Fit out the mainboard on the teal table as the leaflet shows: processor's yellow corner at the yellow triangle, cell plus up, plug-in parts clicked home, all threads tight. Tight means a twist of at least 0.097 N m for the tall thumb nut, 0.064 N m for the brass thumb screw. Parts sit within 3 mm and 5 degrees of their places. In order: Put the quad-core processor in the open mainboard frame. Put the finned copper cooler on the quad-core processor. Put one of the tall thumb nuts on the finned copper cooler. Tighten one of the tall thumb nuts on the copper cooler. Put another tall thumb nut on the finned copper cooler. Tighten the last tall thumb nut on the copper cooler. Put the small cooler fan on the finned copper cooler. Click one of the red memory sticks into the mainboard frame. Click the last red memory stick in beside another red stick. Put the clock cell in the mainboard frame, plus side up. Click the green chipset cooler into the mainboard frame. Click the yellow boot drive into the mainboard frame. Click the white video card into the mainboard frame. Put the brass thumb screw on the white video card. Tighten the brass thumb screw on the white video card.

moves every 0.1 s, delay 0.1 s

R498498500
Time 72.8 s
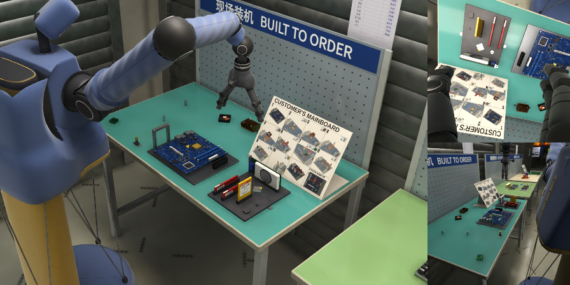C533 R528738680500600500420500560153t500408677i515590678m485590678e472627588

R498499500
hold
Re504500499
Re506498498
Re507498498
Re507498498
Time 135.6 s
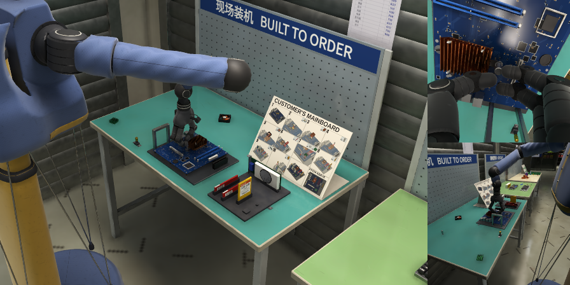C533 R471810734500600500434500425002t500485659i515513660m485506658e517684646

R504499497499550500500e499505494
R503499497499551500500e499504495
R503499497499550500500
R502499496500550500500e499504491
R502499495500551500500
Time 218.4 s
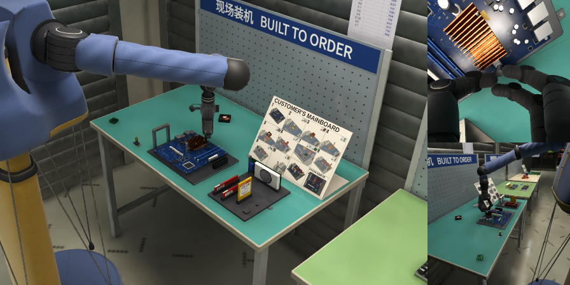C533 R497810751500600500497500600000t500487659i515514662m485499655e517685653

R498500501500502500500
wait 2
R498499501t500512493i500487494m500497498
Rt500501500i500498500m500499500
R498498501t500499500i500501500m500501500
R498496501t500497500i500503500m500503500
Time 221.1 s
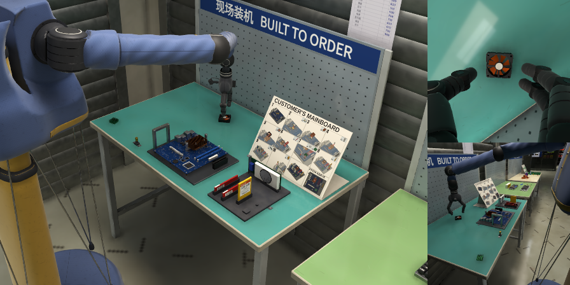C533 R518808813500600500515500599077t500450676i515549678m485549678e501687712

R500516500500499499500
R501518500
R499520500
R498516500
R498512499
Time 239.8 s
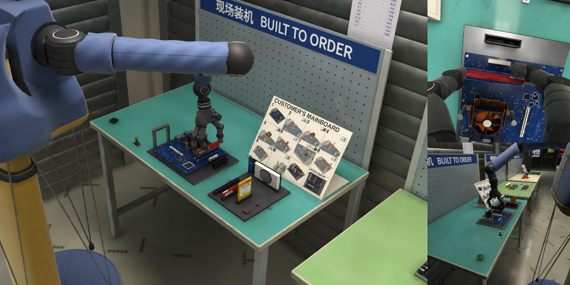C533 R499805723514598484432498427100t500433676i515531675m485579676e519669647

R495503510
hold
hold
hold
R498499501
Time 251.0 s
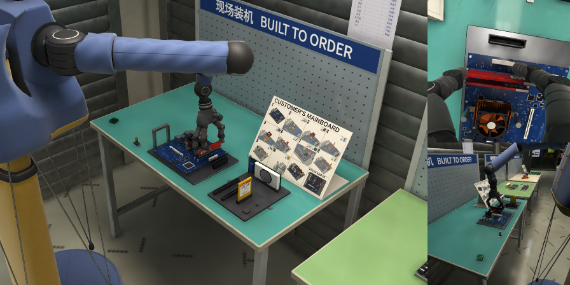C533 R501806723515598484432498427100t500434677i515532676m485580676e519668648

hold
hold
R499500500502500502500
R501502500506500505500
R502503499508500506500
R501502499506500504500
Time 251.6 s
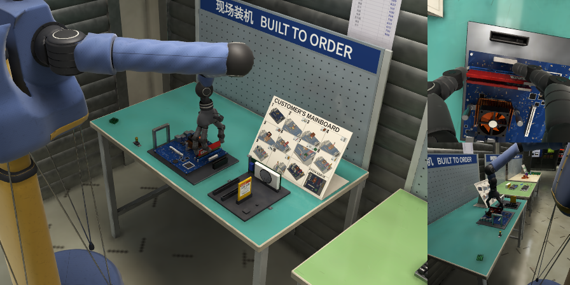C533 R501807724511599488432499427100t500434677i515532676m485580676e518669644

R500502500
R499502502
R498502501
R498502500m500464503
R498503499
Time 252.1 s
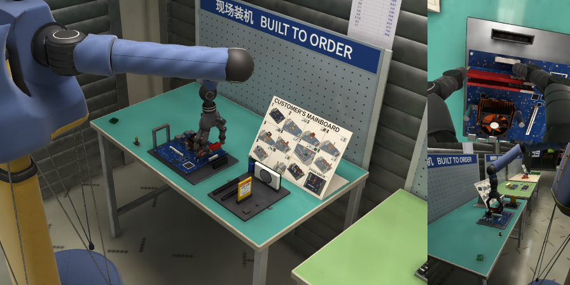C533 R502809724508599493432500427100t500434677i515532676m485580676e518671639

hold
hold
hold
R499499500t500527499i500497499m500460502
R499500501t500534497i500492498m500455501
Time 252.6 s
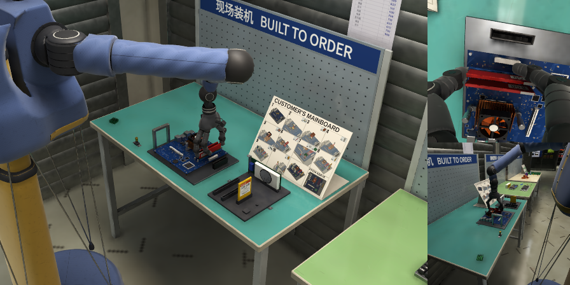C533 R502810724508599493432500427100t500434677i515532676m485580676e518671639

R500501501t500535497i500491498m500454501
R500501501t500537496i500491498m500450500
R499501501i500495499
R499502501
R499502500
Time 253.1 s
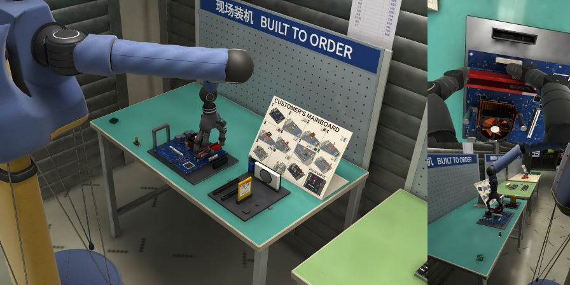C533 R502811725508599493432500427093t500437676i515522673m485582675e518672640

R499503499
R499504499
R499505499
hold
R499506499
R499507499
Rt500536496m500453502
R498503499
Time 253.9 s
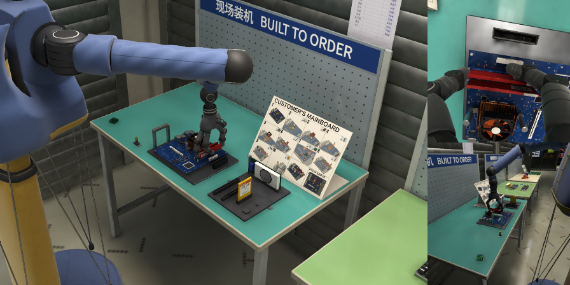C533 R502812725507600493432500427092t500438676i515521673m485584674e518672640

R498500499
hold
R497500499
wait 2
Rt500518500m500476504
R498499499t500501500m500500501
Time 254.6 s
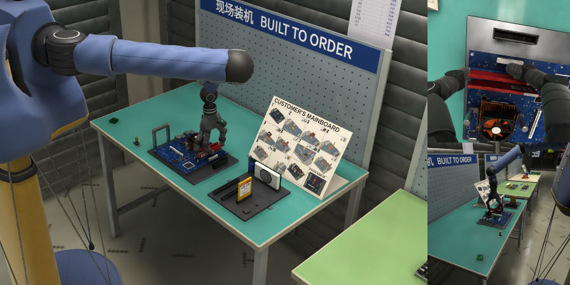C533 R502811725507599493432500427093t500438676i515521673m485585674e518672640

Rt500499500i500501502m500501500
R498497499t500498500i500503503m500502500
R498492499t500497500i500504503m500503500
R498487499t500492500i500518504m500505501
R498485499t500485500i500541504m500507502
R498486500t500481501i500549503m500503503
R499490501i500537500m500499503
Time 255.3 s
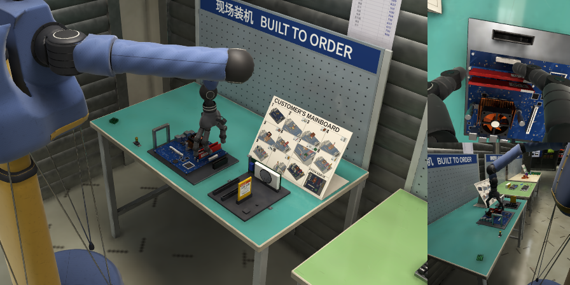C533 R502807724508599493432500427117t500428676i515541680m485593675e518671638

Rt500495500i500524497
Rt500497500i500512497m500497501
Rt500498500i500508498m500498501
R499497498t500506500i500498499m500495500e500496499
R499488492500505500500t500514500i500489499m500487500
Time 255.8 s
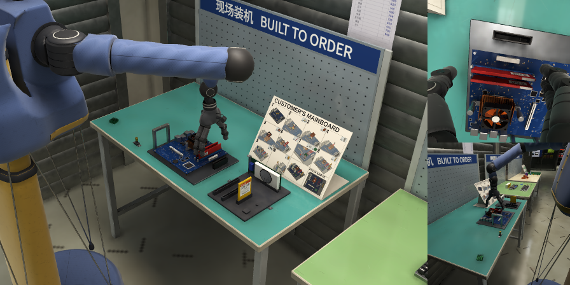C533 R502805725508599493432500427151t500413677i515583678m485591678e518670638

R500478483500512499500t500512500i500489500m500488500
R503477469501522499500t500507500i500489500m500488500
R506480457501531499500t500504500i500488500m500488500
R510486451501536499500t500503500i500488500m500488500
R514490451502539499500t500505500i500488500m500488500
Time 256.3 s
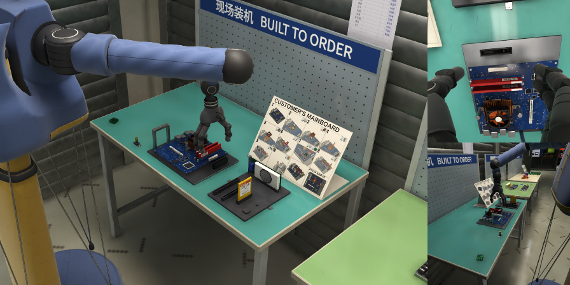C533 R504797712507599493413502451120t500428677i515568678m485573678e516666623

R519495455502540500500t500507500i500488500m500488500
R525499460502541500500t500508500i500488500m500488500
R533503466503541500500t500508500i500488497m500488500e486500461
R539507471503540500500t500508499i500488491m500488499
R543512477504539500500t500509500i500487486m500488494
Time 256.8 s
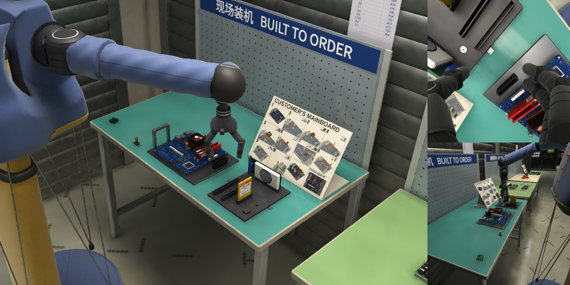C533 R516795689502600494403504524092t500437677i515549677m485554678e508667596

R543518481504537500500t500509500i500488486m500488489
R537523485503530499500t500510500i500489491m500487484
R526525491502521499500t500511493i500490496m500489488
R515523495502512499500t500512488m500490493
R506519498501505499500t500512483i500496499m500492498e503504507
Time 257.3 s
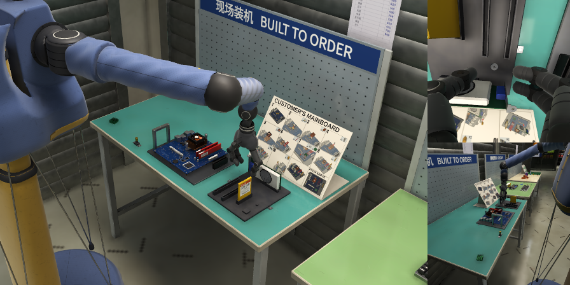C533 R536806680500600499434500575057t500452675i515530661m485533662e506670589

R501510500t500512488
R499502501500500499500t500509494
Rt500507498
Rt500505500
Rt500498502i500496498m500496498
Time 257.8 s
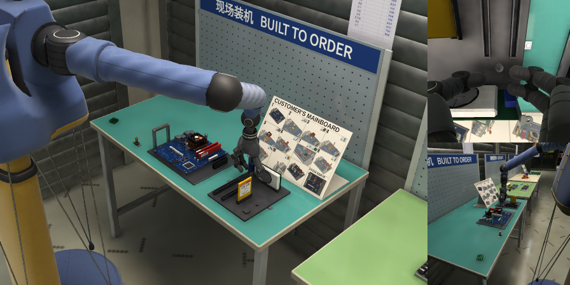C533 R539812679500600500437500578034t500470659i515526660m485526660e506671591

R499499500t500502500i500499500m500499500
R499507501i500501500m500501500
R499515501501500500500i500502501m500502501
R499519501
R500519500
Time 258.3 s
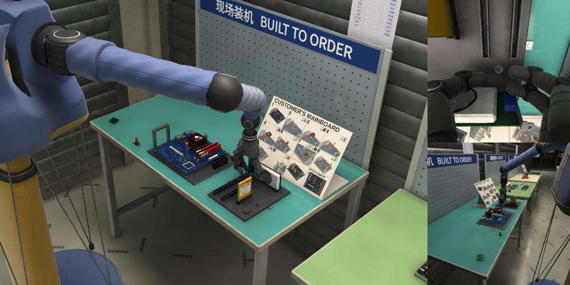C533 R539816679500600500437500578030t500473659i515525660m485525660e507672592

R499516500
R498511500
R499504500
hold
hold
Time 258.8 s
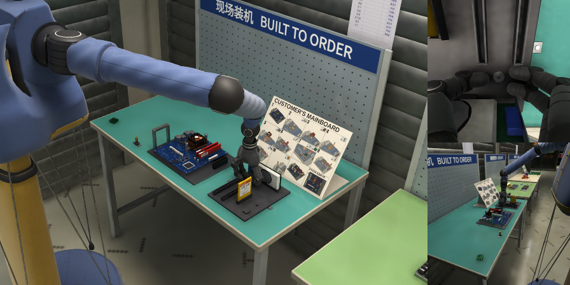C533 R539823679500600500437500578030t500473658i515525660m485525660e508675595

hold
R498499500
R498501500
R499498500
Rt500499501
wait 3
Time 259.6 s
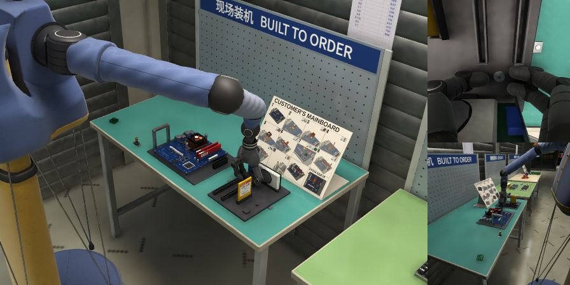C533 R539823679500600500437500578030t500473659i515525660m485525660e508675595

hold
Rt500502500i500499500m500498500
R498499499500501500500t500505500i500495500m500495500
hold
Rt500504500i500495500m500495500
R499499500t500503500i500495500m500495500
Ri500495500m500495500
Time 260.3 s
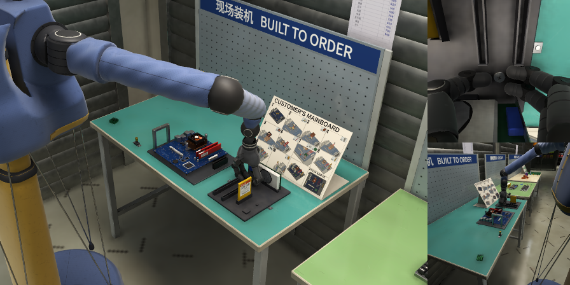C533 R539823679500600500438500578020t500478658i515520660m485520660e508675595

Rt500503500i500495500m500495500
Rt500503500i500495500m500495500
Rt500504500i500495500m500495500
Rt500504500i500495500m500495500
R498500500t500504500i500495500m500495500
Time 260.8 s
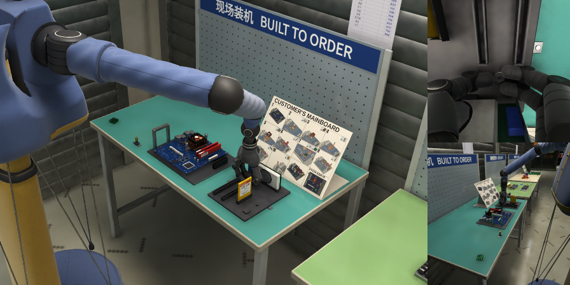C533 R539824679500600500438500578008t500483658i515513660m485512660e508675595

Rt500499500i500501500m500495500
R499499500t500501499i500499499m500499499
Rt500503498i500498498m500498498
Rt500503499i500498499
Rt500503499i500497499m500498499
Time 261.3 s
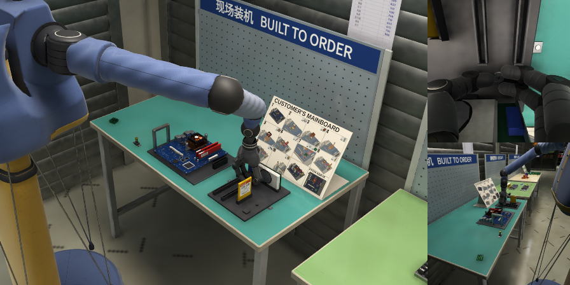C533 R539824679500600500438500578007t500483658i515512660m485511660e508675595

hold
R499498500
R495492501
R490484503499498500500
R479481508499495500500
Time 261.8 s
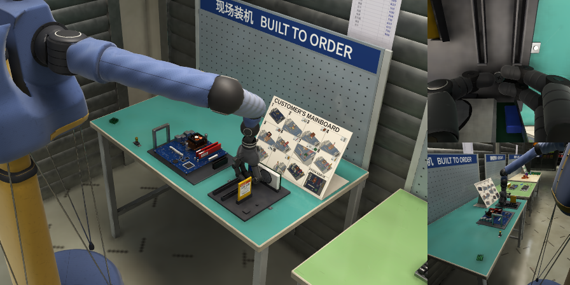C533 R538822679500600500438500578006t500483659i515512660m485511660e507675594

R467483513500493500500
R456485517500490500500
R449487520500488500500e503499507
R445490522500487500500e505499512
R444491522500487500500t500504498e506500515
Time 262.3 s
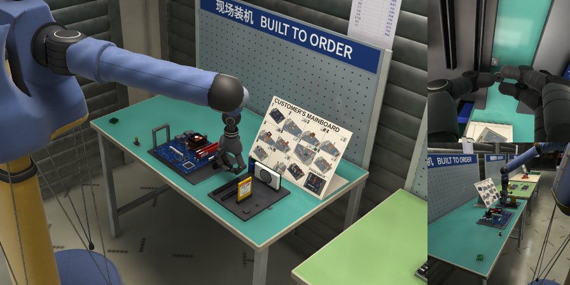C533 R518814688501600500425501566006t500483659i515512660m485511660e507673594

R444493521500487501500e506504519
R444495521500487501500e507506523
R444496521500487501500e508506528
R444496522500487500500e510505531
R445498521500487500500e509507537
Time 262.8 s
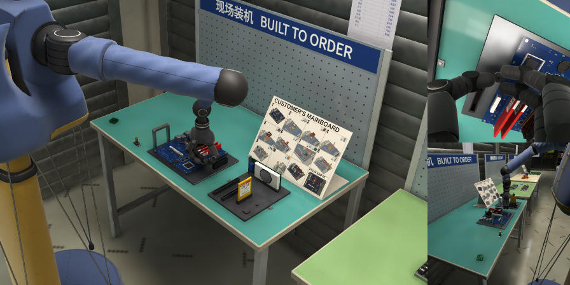C533 R488812699501600500411501546006t500483659i515512660m485511660e512675606

R447500520500488501500e508509538
R453502518500490501500
R459505515500491501500
R470507511500493500500
R479508507500495500500
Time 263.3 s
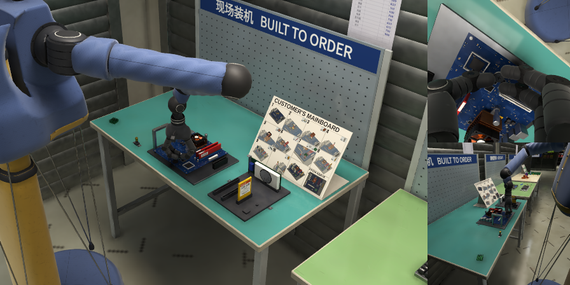C533 R464814709501600500404501528006t500483659i515512660m485511660e516679627

R489506504
R495502501500499501500
hold
hold
hold
